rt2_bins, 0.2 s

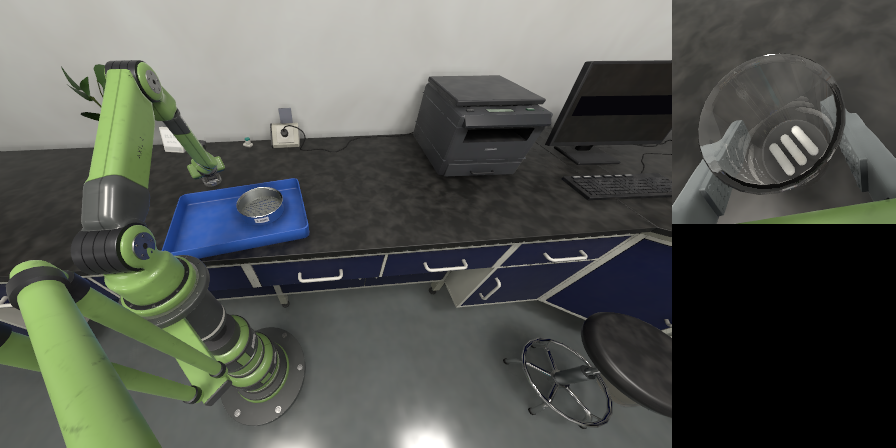R 324 465 860, 21 77 -60, 96 -27 0, 71. Camera 61 -429 1386, 52 43 -73, 64 -77 0

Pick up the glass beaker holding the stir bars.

0 128 127 133 128 128 128 106
